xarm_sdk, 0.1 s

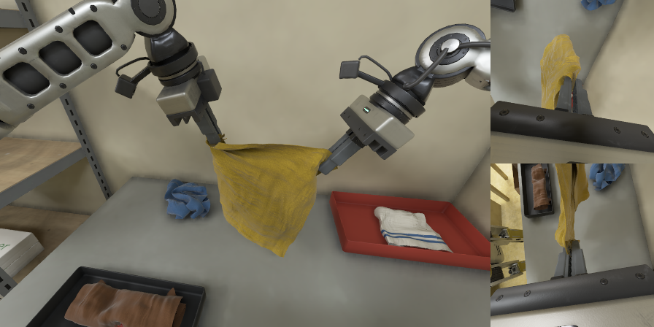R 430 -183 315, 13 55 -83, 98 -20 2, 2. L 496 13 353, 26 -31 -91, 92 -20 33, 5. Base. Head -6 32. Camera 129 -9 513, 85 -8 -52, -10 -99 0
right.set_servo_cartesian([429.8, -183.0, 315.2, 178.8, -34.4, 79.2])
right.set_gripper_position(15)
left.set_servo_cartesian([496.4, 12.8, 353.0, 160.3, 13.6, 73.1])
left.set_gripper_position(36)
base.move(0.0, 0.0, 0.0)
head.move(-5.7, 31.6)

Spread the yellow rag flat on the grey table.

right.set_servo_cartesian([433.7, -178.7, 347.6, 176.1, -31.1, 79.2])
right.set_gripper_position(0)
left.set_servo_cartesian([496.8, 12.5, 338.9, 161.6, 17.5, 72.5])
left.set_gripper_position(51)
